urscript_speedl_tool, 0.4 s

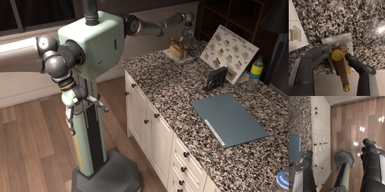R -205 735 757, 39 90 -18, -83 26 -49, 126, tips 0 -75 145, 23 74 147, 0 74 147, -23 74 147. L 337 1043 1898, 1 100 0, -97 1 -25, 41, tips 0 30 145, 23 -29 147, 0 -29 147, -23 -102 129. Base. Camera 1187, 1 63 77, 100 -1 0

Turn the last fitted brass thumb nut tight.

speedl(in_tool([0.000, 0.000, 0.000, 0.00, 0.00, 0.00]), a=5) # right
rq_move(0) # right
set_thumb([0.000, 0.000, 0.000]) # right
set_index([0.000, 0.000, 0.000]) # right
set_middle([0.000, 0.000, 0.000]) # right
set_ring([0.000, 0.000, 0.000]) # right
speedl(in_tool([-0.002, 0.000, 0.000, 0.00, 0.00, -2.23]), a=5) # left
rq_move(171) # left
set_thumb([0.000, 0.000, 0.000]) # left
set_index([0.000, 0.000, 0.000]) # left
set_middle([0.000, 0.000, 0.000]) # left
set_ring([0.000, 0.000, 0.000]) # left
set_base([0.000, 0.000, 0.000])
